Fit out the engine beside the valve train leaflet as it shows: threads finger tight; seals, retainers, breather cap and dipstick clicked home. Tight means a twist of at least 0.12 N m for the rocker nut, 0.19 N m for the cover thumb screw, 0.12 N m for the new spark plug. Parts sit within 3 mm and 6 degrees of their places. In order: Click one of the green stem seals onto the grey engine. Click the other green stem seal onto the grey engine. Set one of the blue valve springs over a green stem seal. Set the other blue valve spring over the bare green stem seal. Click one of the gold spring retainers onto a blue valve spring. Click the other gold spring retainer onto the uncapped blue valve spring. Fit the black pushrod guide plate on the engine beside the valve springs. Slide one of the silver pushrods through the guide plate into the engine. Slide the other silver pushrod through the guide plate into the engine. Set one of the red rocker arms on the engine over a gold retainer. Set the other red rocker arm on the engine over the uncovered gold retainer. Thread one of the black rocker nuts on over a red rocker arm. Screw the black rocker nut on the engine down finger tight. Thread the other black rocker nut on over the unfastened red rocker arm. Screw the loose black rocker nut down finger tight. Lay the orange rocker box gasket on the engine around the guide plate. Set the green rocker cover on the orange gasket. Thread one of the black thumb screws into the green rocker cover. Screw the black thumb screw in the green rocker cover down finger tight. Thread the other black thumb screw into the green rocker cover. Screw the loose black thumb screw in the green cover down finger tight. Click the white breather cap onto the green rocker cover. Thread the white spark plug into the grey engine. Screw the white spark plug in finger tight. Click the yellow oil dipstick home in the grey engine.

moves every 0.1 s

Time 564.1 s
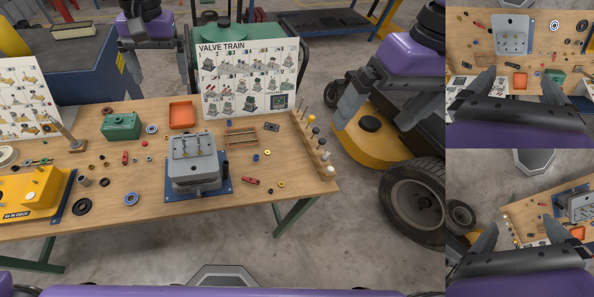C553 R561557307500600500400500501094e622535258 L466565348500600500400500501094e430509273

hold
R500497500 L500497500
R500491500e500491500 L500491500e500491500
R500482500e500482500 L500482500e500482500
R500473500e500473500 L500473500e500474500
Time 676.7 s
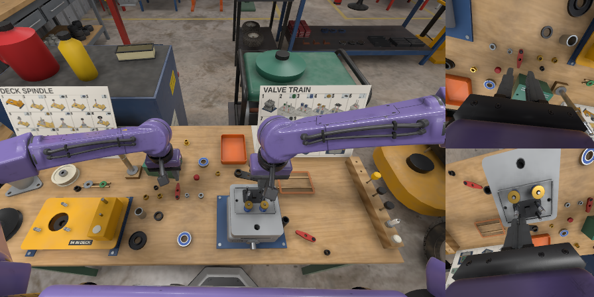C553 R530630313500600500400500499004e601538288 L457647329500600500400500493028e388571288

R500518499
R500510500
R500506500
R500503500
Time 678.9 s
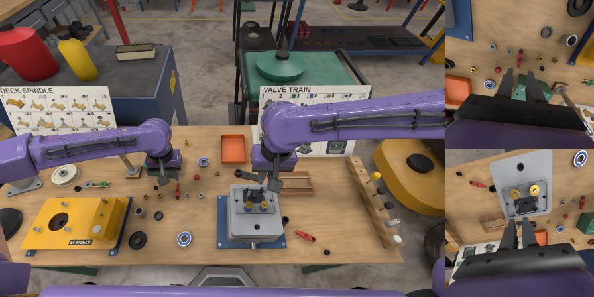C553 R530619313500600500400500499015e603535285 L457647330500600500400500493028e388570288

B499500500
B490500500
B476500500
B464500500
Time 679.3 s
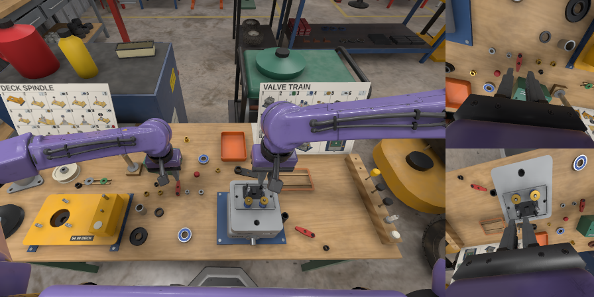C553 R530620312500600499400500499015e603534284 L457648329500600499400500493028e388570288

B463500500
B472500499
hold
hold
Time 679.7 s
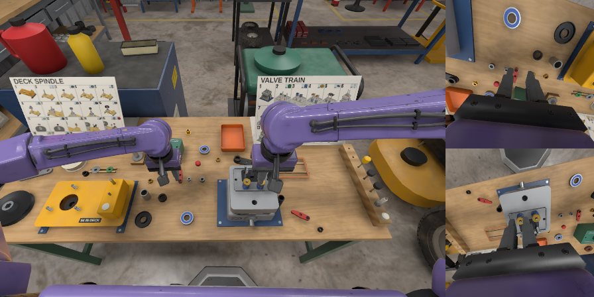C553 R530619314500600501400500499015e603535287 L457646331500600501400500493028e388571290

hold
hold
hold
hold
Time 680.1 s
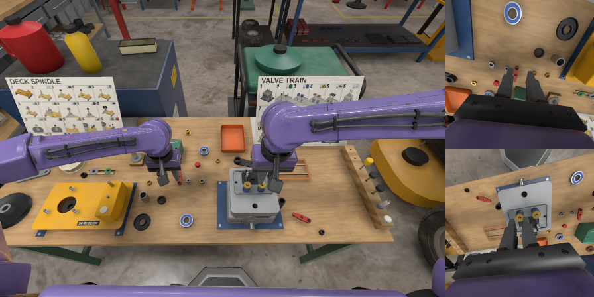C553 R530619313500600500400500499015e603535285 L457647330500600500400500493028e388571289

hold
hold
hold
hold
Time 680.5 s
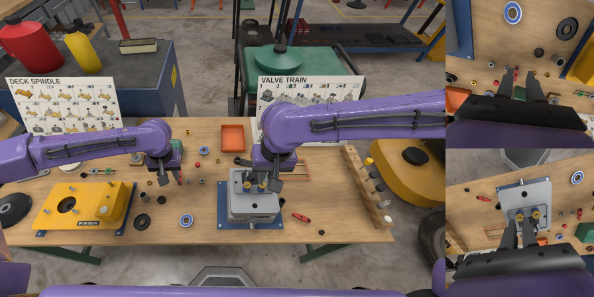C553 R530620313500600500400500499015e603534284 L457647329500600500400500493028e388570287

hold
hold
hold
R503502500500496500500
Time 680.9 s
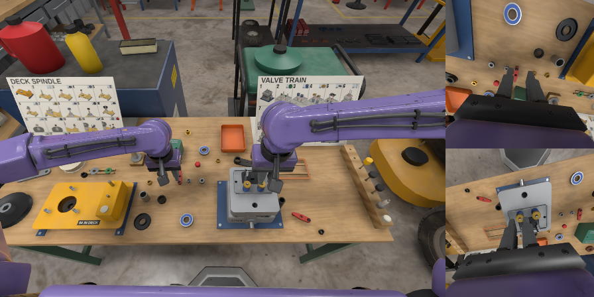C553 R530619313500600500400500499015e603535285 L457647330500600500400500493028e388571288

R507503499500492500519
R517507496500486500500
R526511494500481500500
R533516494500477500500
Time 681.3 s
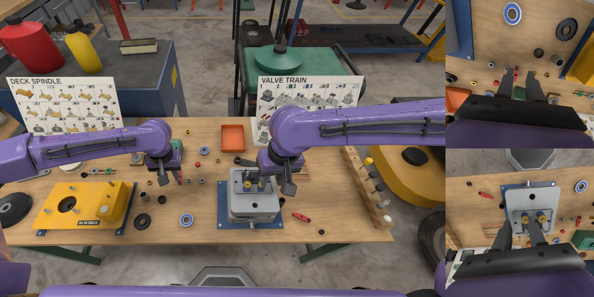C553 R535622312500600500401500484034e607537283 L457647330500600500400500493028e388571288

R536519493500475500500e534528482
R536521493500474500500
R535521493500474500500
R533523493500473499500
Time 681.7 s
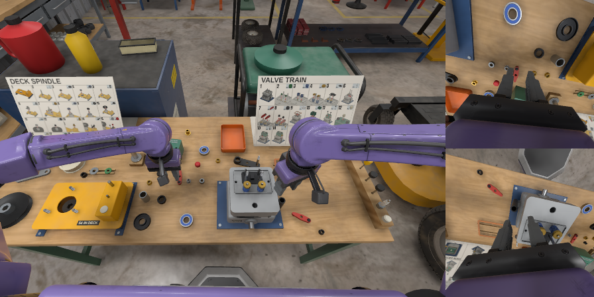C553 R546628310500600500410500457034e617546277 L457647329500600500400500493028e388570288

R532525493500474499500
R532529493500474499500
R533532493500474500500
R534537493500474500500
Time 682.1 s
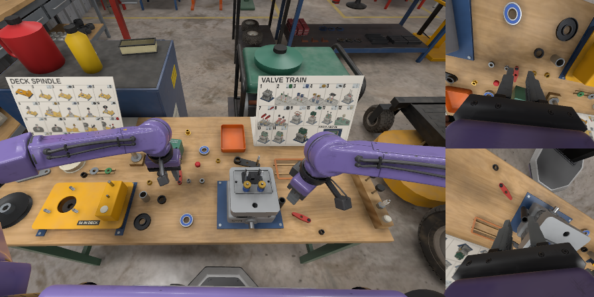C553 R556637308500600500426500433034e625554270 L457647329500600500400500493028e388570288

R536543492500474500500e519534473
R537552492500474499500e516533476
R535558493500475499500e512529481
R527558494500479499500e506523491
